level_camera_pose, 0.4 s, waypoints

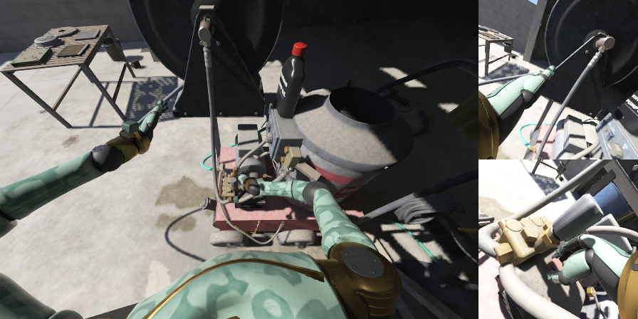R 19 716 341, 1 100 0, -32 0 95, 21, tips 11 22 104, 18 55 105, 3 57 105. L -175 318 361, 82 34 46, 49 0 -87, 24, tips 47 -87 62, 22 -120 81, 3 -129 86. Head -14 54. Camera 1250, 0 82 58, 100 0 0
R505679335501600500468500595021t500500500i500500500m500500500 L456579340582534546549500413024t500500500i500500500m500500500 E500500

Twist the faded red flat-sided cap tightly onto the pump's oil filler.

R505679335501600500473501596005t504511497i499491497m500493498 Lt501500500m500501501
